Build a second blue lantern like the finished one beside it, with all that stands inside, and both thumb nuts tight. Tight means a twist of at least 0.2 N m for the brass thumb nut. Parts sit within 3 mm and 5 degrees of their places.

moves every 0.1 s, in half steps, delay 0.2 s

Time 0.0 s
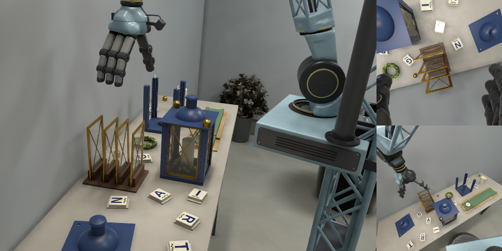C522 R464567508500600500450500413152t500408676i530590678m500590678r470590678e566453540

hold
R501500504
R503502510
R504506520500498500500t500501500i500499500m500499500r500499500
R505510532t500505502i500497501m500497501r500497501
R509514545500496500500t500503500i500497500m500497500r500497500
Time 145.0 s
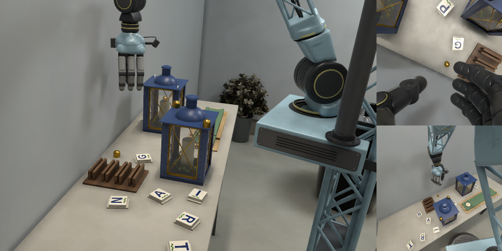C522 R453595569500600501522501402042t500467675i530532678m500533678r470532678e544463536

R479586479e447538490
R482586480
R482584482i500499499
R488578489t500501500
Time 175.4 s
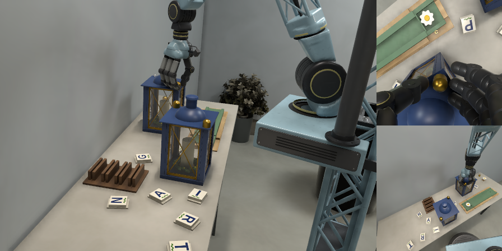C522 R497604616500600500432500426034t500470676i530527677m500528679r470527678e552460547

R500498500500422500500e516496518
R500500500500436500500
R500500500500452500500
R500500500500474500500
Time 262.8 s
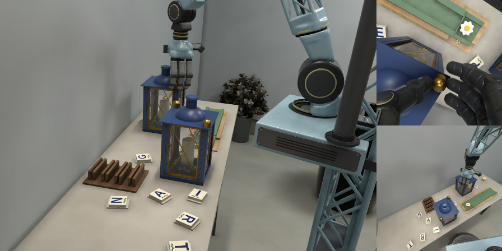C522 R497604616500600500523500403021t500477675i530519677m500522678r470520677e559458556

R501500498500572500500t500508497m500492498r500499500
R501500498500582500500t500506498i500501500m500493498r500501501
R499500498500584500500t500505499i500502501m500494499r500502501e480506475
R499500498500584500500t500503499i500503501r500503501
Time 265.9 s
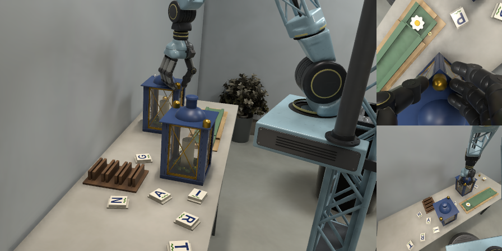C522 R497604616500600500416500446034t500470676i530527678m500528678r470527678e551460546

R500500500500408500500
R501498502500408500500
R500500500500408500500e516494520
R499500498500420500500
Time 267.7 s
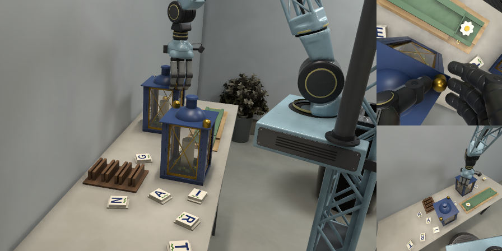C522 R497604616500600500524500403025t500476676i530522678m500524678r470523678e558458555

R499498498500508500500t500513495i500494498
R501498498500520500500t500512496m500492498
R501500498500540500500t500510497i500499500r500499500
R501500498500564500500t500508497i500501500m500493498e486502481
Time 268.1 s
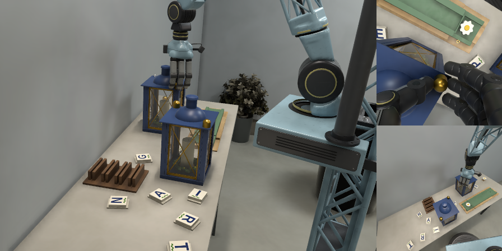C522 R497604616500600500520500402021t500479675i530515676m500523678r470516676e558458555

R499498496500578500500t500506498i500502501m500494499r500502501
R499498496500582500500t500505498m500495499
R499500498500584500500t500504499i500502501r500503501
R499500498500584500500i500502501e479506473
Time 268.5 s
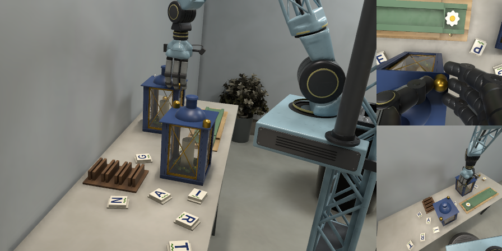C522 R497604616500600500473500404022t500479675i530516676m500523678r470516676e556458552

R499500498500584500500t500503499
R498500499500582500500i500502501
R498500501500572500500t500503499m500496499r500501500
R498500501502554499500m500497499
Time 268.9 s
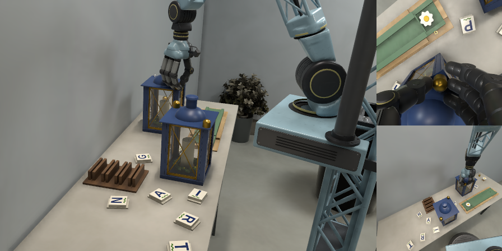C522 R497604615500600500421500438022t500478676i530518677m500523678r470519677e552459548

R499500498500534500500
R499500498500514500500
R500500500t500504499m500497499
hold
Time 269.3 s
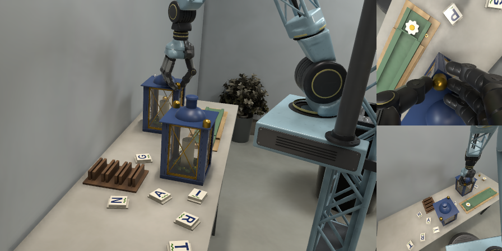C522 R497604616500600500405500469022t500478676i530519677m500523678r470519677e549461544

Rt500505499m500496499
Rt500502499m500498500
Rt500499500m500499500
Rm500501500r500501500
Rt500499500i500501500
Rt500499500i500502500m500502500r500502500
Rt500498500i500503500r500502500
Rt500494500i500506500m500505500r500505500
Ri500507501m500504500r500505501
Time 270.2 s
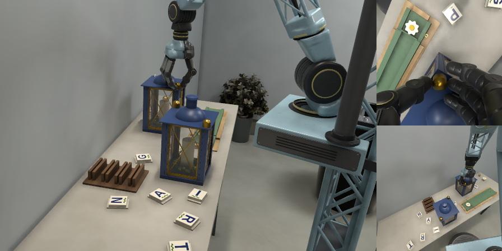C522 R497604616500600500405500469025t500476676i530520677m500524678r470521677e549461544

Rm500502500r500505501
hold
Rr500502500
Ri500501500
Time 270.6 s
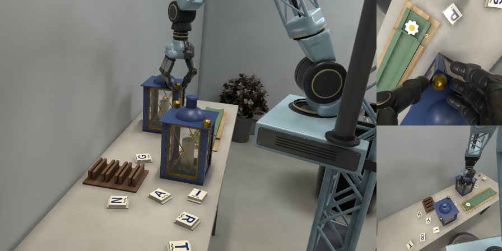C522 R497604616500600500405500469034t500471676i530527678m500528678r470526678e549461544

Rr500501500
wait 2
R500500500500476500500e502500501
R500500500500448500500
R500500500500424500500
R502500501500412500500
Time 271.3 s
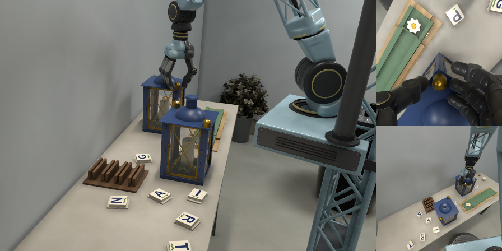C522 R497604616500600500409500458034t500470676i530527678m500527678r470527678e550461544

R500500500500408500500e519492524
R500500500500408500500
R500500500500408500500
R501498502500408500500
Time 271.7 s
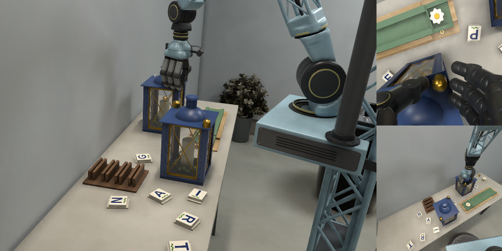C522 R497604615500600500454500411034t500470676i530528678m500527678r470527678e554459550

R500498500500422500500e513496515
R500498500500444500500
R500500500500466500500
hold
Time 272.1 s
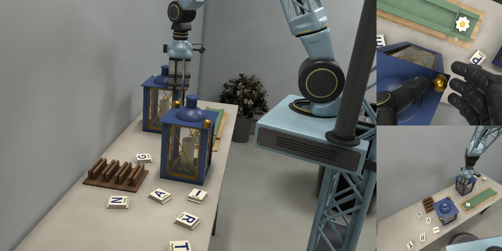C522 R497604615500600500514500401034t500470676i530528678m500527678r470527678e558458554

hold
hold
R500500500500500500500
Rt500503500i500496500m500496500r500497500
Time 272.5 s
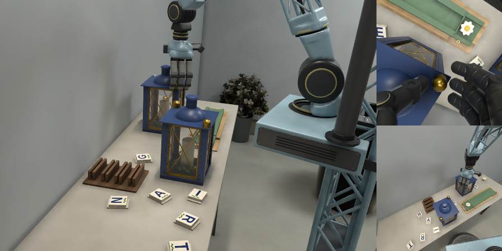C522 R497604616500600500524500403034t500470676i530528678m500527678r470527678e558458555

Rt500505500i500494500m500495500r500496500
Rm500495500r500495500
Rt500505500i500496500m500496500r500496500
Rt500503499i500498499m500498499r500499500
Rt500508497i500496498m500495498r500497499
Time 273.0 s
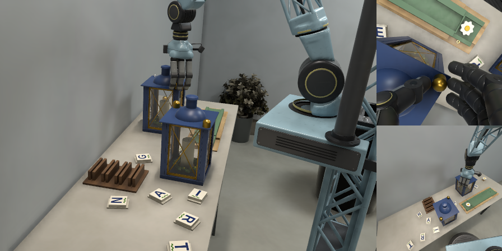C522 R497604616500600500524500403026t500474676i530522678m500523678r470523678e558458555

Rt500511496i500494498m500493498r500495499
Rm500493498r500495498
R502498499500508500500t500510497i500496499
R501498498500524500500t500510497i500497499m500491498r500497499
R501498498500536500500t500509497i500498500
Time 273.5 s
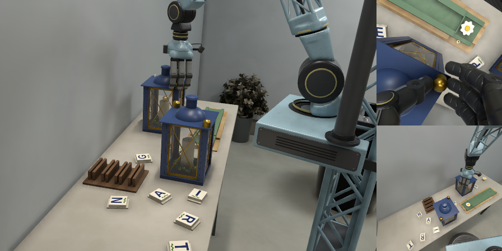C522 R497605616500600500524500403021t500478675i530517677m500523678r470519677e558458555

R501500498500546500500t500508497i500499500r500499500
R499500498500548500500t500506498i500500501m500493498r500501501
R499500498500548500500t500505499i500502501r500502501e489504484
R499500498500536500500t500503499m500495499r500502501
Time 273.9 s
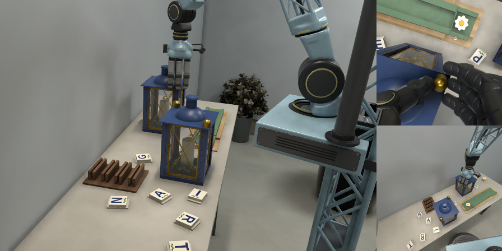C522 R497604616500600500500500400021t500479675i530514676m500522678r470516676e557458554

R499500498500518500500t500502500i500502501r500502501
Ri500502501m500496499r500502501
Rt500501500i500502501r500502501
Ri500502500m500497499r500502500
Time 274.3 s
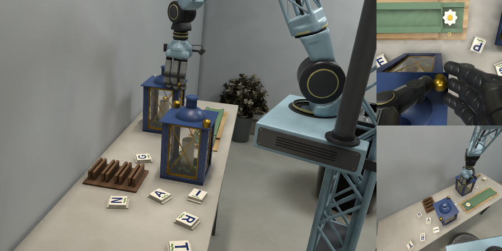C522 R497604616500600500474500403022t500477675i530516677m500522678r470518677e556458552

R500500500t500501499i500502500r500502500
R500500500500502500500t500500499r500502500
R500500500500516500500
R500500500500530500500t500503499r500499500
R500500500500542500500t500506499i500498500m500495499
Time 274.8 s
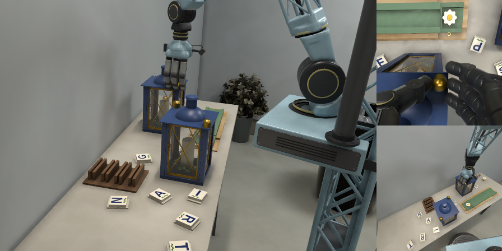C522 R497604615500600500474500403023t500476676i530519678m500522678r470520678e556458552

R500500500500548500500t500509497i500496499m500494498r500496499
R500500500500548500500m500493498e487504483
R500500500500542500500t500507498
R500500500500526500500t500505499i500500499m500494499r500499500
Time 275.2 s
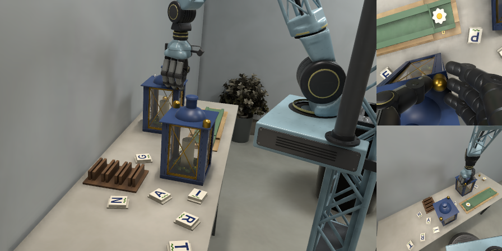C522 R497604615500600500448500415022t500477675i530517678m500522678r470520677e554459550

Rt500504499i500501500r500501500
Rt500503500m500495499
Rt500502500i500502501m500495499r500502501
R500500500500502500500t500501500i500502501m500496499r500502501
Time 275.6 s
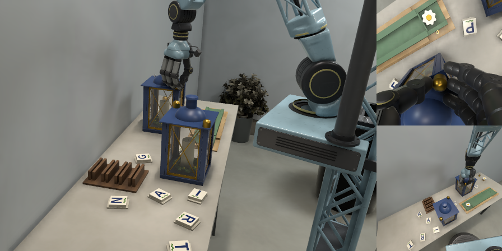C522 R497604616500600500431500427021t500478675i530516676m500522679r470517677e553459548

R500500500500516500500i500502501r500502501
R500500500500532500500t500501500m500497499
R500500500500542500500
R500500500500546500500i500501500r500501500
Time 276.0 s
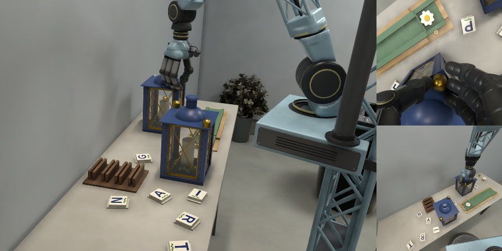C522 R497604615500600500426500433022t500477676i530518678m500522679r470520678e552459548

R500500500500548500500t500500499e484506482
R500500500500544500500
R500500500500526500500i500501500r500501500
Rt500502499
